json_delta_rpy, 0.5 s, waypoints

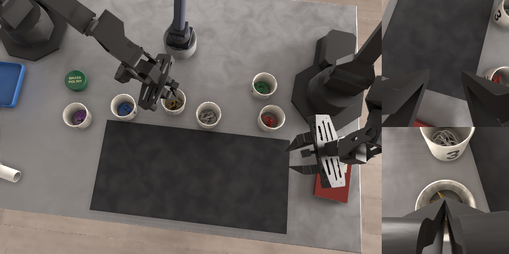R 197 34 65, 5 40 -91, 100 -8 2, 0. L 303 356 151, 15 -41 -90, -94 -34 0, 34. Camera 451 153 831, -23 -7 -97, -24 97 -1

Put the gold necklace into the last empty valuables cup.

{"right": {"position": {"x": 1.1, "y": 2.6, "z": -25.0}}, "left": {"position": {"x": -0.2, "y": 0.0, "z": -0.1}}}
